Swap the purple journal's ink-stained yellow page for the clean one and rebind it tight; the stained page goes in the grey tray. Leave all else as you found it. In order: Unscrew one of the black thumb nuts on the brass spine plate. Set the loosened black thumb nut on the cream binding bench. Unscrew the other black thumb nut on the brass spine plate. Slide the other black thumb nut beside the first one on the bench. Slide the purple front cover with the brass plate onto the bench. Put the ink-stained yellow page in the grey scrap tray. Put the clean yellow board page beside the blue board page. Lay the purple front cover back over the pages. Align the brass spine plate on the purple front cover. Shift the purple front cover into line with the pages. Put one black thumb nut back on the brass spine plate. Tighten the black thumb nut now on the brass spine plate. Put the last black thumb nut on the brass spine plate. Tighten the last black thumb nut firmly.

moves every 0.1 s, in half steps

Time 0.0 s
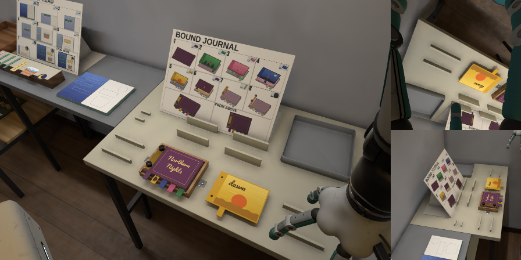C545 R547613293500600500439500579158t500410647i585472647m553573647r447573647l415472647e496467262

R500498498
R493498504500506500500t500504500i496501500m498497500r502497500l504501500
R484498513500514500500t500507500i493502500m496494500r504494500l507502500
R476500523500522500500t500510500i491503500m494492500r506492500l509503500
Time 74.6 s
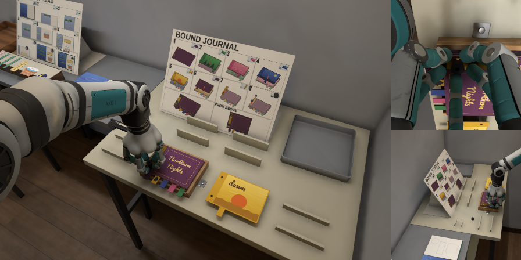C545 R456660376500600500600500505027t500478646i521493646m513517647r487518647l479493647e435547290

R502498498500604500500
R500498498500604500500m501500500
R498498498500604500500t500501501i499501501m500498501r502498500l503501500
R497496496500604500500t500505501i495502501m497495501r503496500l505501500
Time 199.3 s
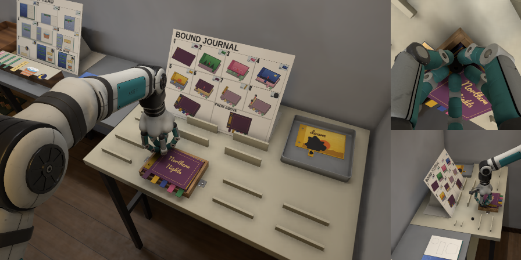C545 R464660392500600500586500449024t500481646i518493646m511517646r487515646l482494646e439559300

R500498498500396500500i503500501l497499501
R500498498500396500500
R500496498500396500500
R500496498500396500500t500499500r501500500
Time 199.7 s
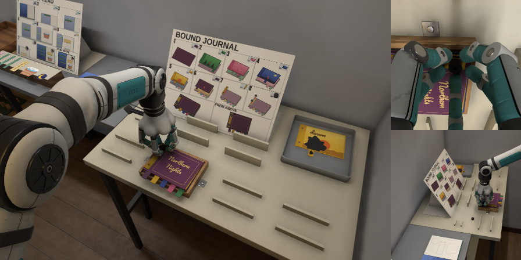C545 R464660392500600500597500525027t500479646i521493646m512518646r486518647l479493647e439559300

R499498496500396500500
R499498496500396500500
R500498498500396500500
R500498498500396500500
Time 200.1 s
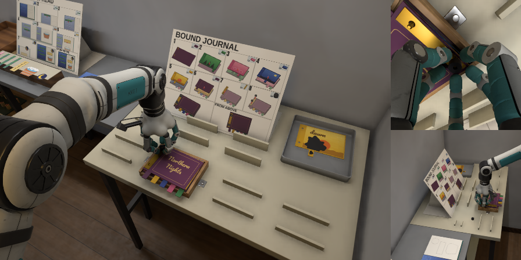C545 R464660392501600500551500586027t500478646i521493646m512518646r487518647l479493647e439559300

R500498498498396500500
R501496496498396500500
R499498496500396500500
R500496498500396500500
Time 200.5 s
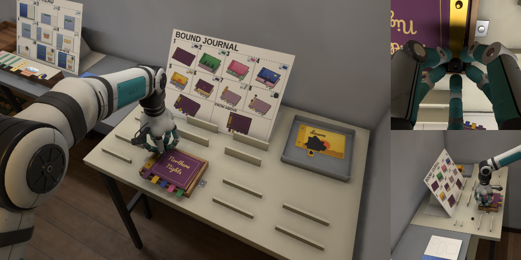C545 R465660392500600500476500597027t500478646i521493646m512518646r487518647l479493647e439559300

R500496498500396500500
R500498498500396500500
R500498498500398500500
R499498496500398500500
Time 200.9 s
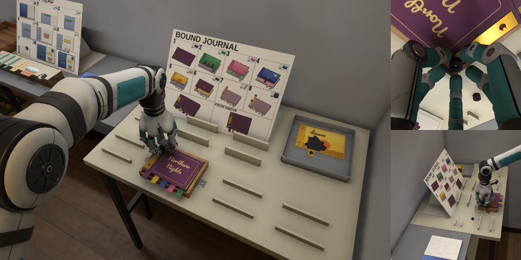C545 R465660392500600500415501553027t500478646i521493646m512518646r487518647l479493647e439560300

R499498496500396500500
R500496498500396500500r500499500l501501500
R500496498500396500500t500503500i496501500m498497500r502496500l504502500
R500498498500396500500t500507500i493502500m496495500r503496500l505502500
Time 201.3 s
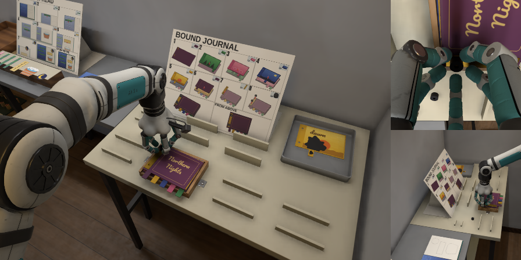C545 R464659392500600500403500478026t500479646i520493647m512517646r488517647l480494647e439559300

R499498496500396500500t500509501i495501500m498496501r503496500l505502500
R499500496500396500500t500504501i495502500m498496501r504496500l505502500
R500498498500406500500t500504500i499500500m497496500r503496500l505501500
R500498498500442500500t500503498i496502498m497496498r503497498l504501498
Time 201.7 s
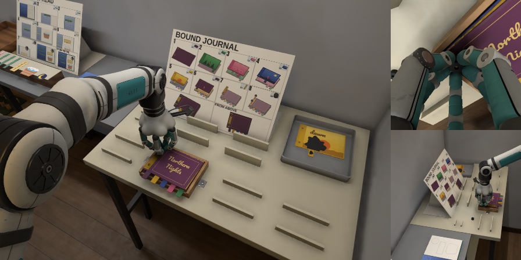C545 R464660392501600500444500417015t500485648i515495647m509513648r490513648l486496647e439559300

R500500498500488500500t500506496i492503495m496493495r505494495l507502495
R502500498500544500500t500506496i491503495m496492494r506493494l507503495
R502498498500586500500r506494495
R499496496502602500500i493503496l506501497
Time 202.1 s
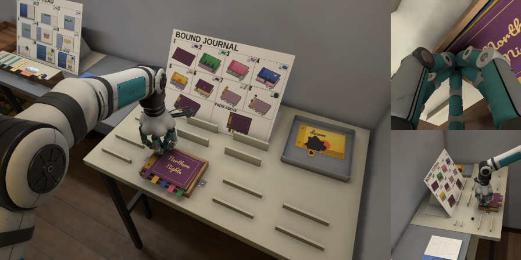C545 R465660392500600499426500433013t500486646i514494646m510512646r491512646l487497646e439560300

R499496496502604500500m495494496r504494496
R500496498500604500500i493504496m494494496r504493496l506499497
R500496498500604500500
R500496498500604500500
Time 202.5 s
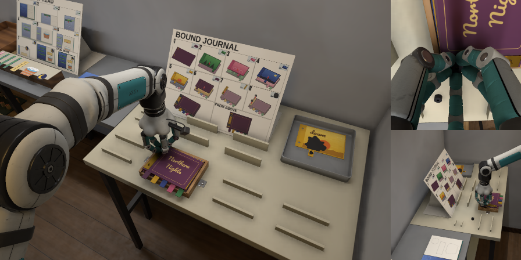C545 R465660392500600500400500504013t500486646i514494646m510512646r491512646l487496646e439560300

R500496498502604500500
R500498498502604500500
R499496496500604500500
R500496498500604500500i494505496m494495496
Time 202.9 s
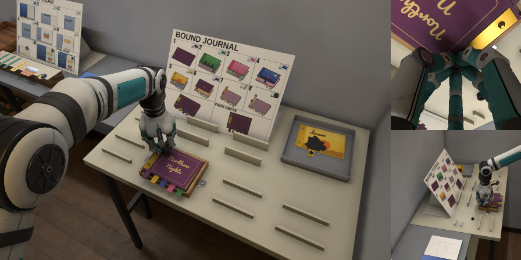C545 R465660392500600500432500573013t500486646i514494646m509512646r491512646l487496646e439559300

R500496498500604500500
R500496498500604500500
R500496498500604500500
R500496498502604500500
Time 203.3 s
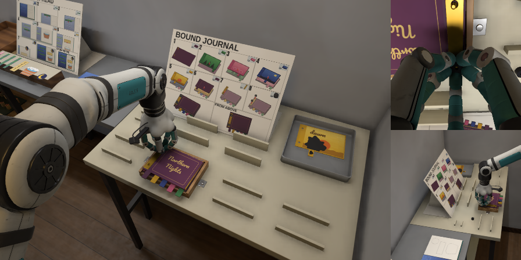C545 R464660392500600499503501600013t500486646i514495646m509512646r491512646l487496646e439560300

R500496498502604500500
R500496498500604500500
R500496498500604500500
R502496498502604500500
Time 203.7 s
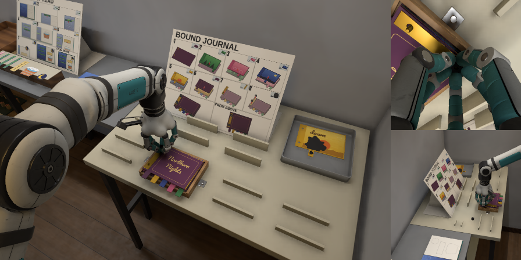C545 R464660392500600499572501569013t500486646i514495646m509512646r491512646l487496646e439560300

R502496498502604500500
R502496498500604500500
R502496498500604500500
R502496498502604498500
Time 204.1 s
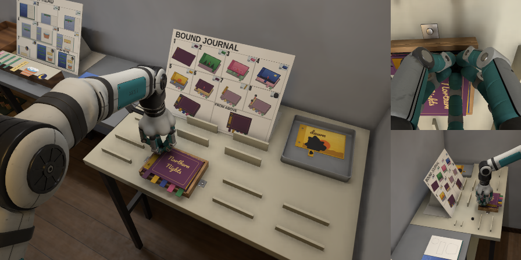C545 R464660392500600499600500498013t500486646i514495646m509512646r491512646l487496646e439560300

R500496498502604498500m496494496r505493495l507499496
R500496498500604500500
R500496498500604500500
R500496498500604500500
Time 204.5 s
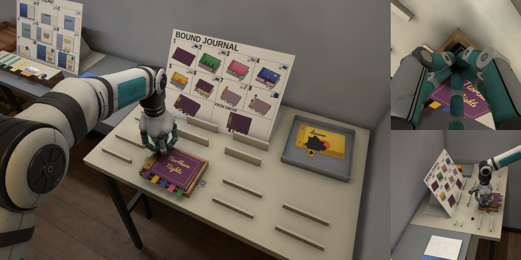C545 R465660392500600499570499429014t500485647i514495646m508512646r493514646l486495646e439560300

R500496498502604500500i496504498m498496498r500490496l505501498
R500498498502604500500i495504497m497495497l506502497
R500496498500592500500t500507496i494503497m498494497r501491496
R500496498500554500500r501491496
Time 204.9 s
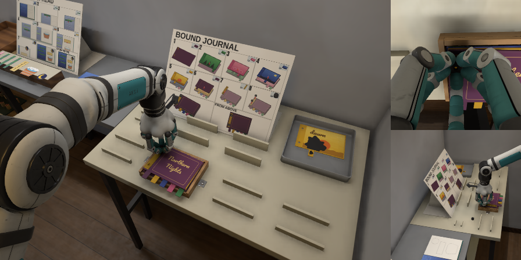C545 R464660392500600500503500400014t500485646i514496646m508513646r492513646l486495646e439560300

hold
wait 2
Rm499493497r500490496l506503497
Rt500505498i496502498m499495498r500494498l504502498
R499496496500502500500t500501499i499500499m500499499r500499499l501500499
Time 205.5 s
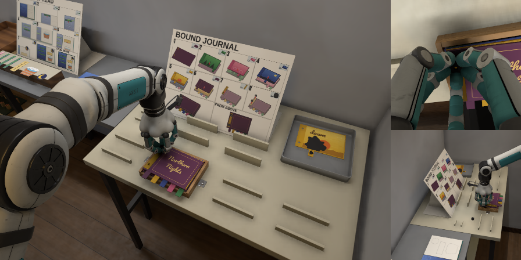C545 R464660392500600500495500400014t500485646i514496646m508512646r492513646l486495646e439560300

R499494496500490500500t500499500i501500500m500501500r500501500l500499500
R500496498500450500500l499500500
R500496498500412500500t500499500i501500500m501501500r499500500l499500500
R499498496500398500500t500499500i501499500r499501500
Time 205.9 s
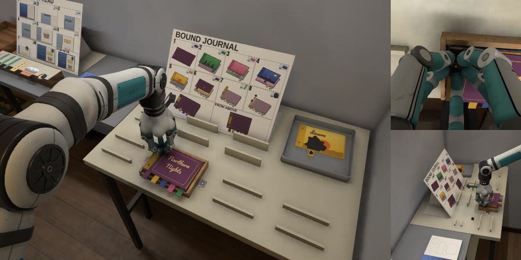C545 R464660392500600500529500404017t500484647i515496646m508514646r491514646l485494646e439560300

R499498496500396500500t500496500i504498500m503503500r498503500l496499500
R500498498500396500500t500495500i506498500m503503500r497504500l495499500
R500498498500396500500i505498500m503503500
R502498498500396500500
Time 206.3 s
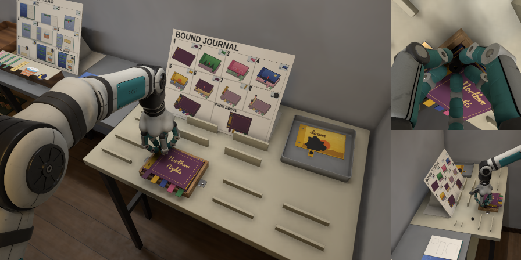C545 R464660392500600500588500453025t500479647i520494646m511517646r489517646l481493646e439559300

R501498496500396500500t500499500
R499498496500396500500r499500500
R500496498500396500500
R500496498500396500500
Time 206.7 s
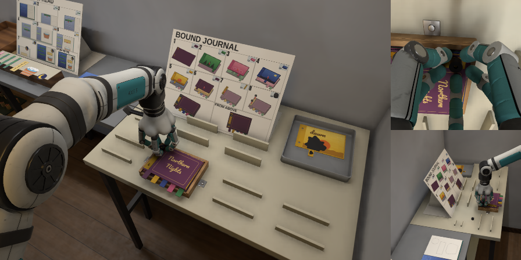C545 R465660392501600500596499528027t500478647i521493646m512518646r487518646l480493646e439559300

R500498498500396500500
R499498496498396500500
R499498496498396500500
R500498498500396500500
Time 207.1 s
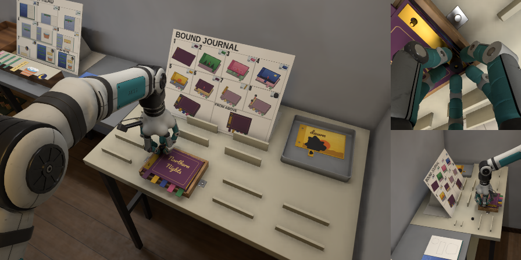C545 R464660392500600499548500588027t500478647i521493646m512518646r487518646l480493646e439559300

R500498498500396500500
R500496498500396500500
R500496498500396500500
R500498498500398500500
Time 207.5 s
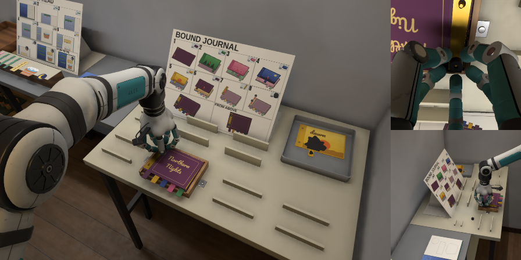C545 R465659392501600500472500596027t500478647i521493646m512518646r487518646l480493646e439559300

R499498496500398500500
R499498496500396500500
R500496498500396500500
R500498498500396500500
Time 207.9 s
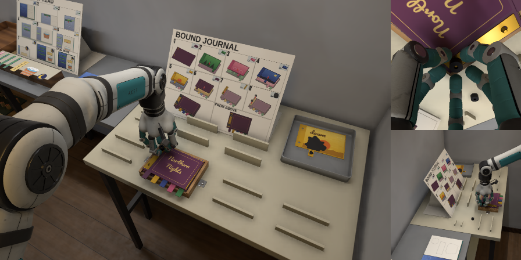C545 R464660392500600500413500549027t500478647i521493646m512518646r487518646l480493646e439559300

R499498496500396500500
R499498496500396500500t500501500l501501500
R500496498500396500500t500505500i497501500m498497500r502497500l504502500
R500496498500396500500i493502500m496494500r504494500
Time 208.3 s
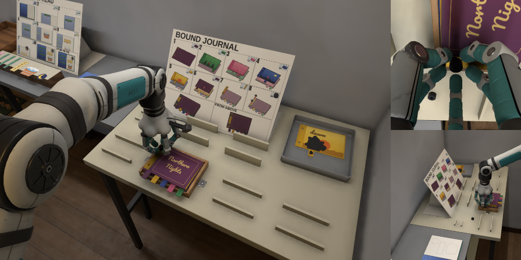C545 R464660392500600500404500474026t500480647i521493646m512517646r488517646l481494646e439559300

R500498498500396500500t500505500i491503500r503496500l505501500
R500500498500396500500t500505500i496501500r503496500l505501500
R501500496500412500500t500505500i496502500m498496500r503496500l505501500
R502498498500452500500t500502499i497501499m499497499r502498499l502501499
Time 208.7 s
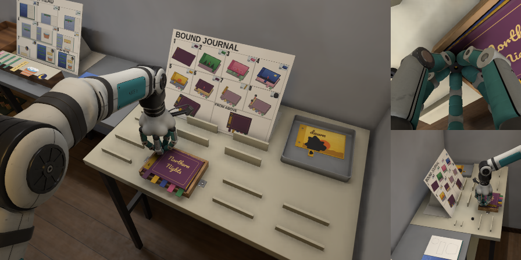C545 R464660392500600500446500416015t500485647i515495647m509513647r491512647l485495647e439560300

R500498498500500500500t500504496i492502495m495492495r505494495l507503495
R499498496500554500500t500506496i490502494m494491494r506493494l509504494
R500498498502590500500i491502495l508504495
R500496498502602500500i492503495
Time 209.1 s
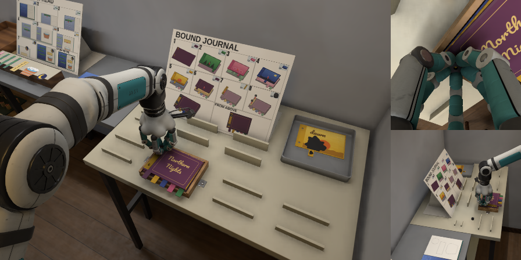C545 R465660392500600500423500436013t500485646i513495646m509512646r492512646l486495646e439560300

R500496498500604500500t500507496i490504494m493491493r506491494l510503494
R500496498500604500500t500508495i489505493m491490492r506490493l511503493
R500496498500604500500
R500496498500604500500
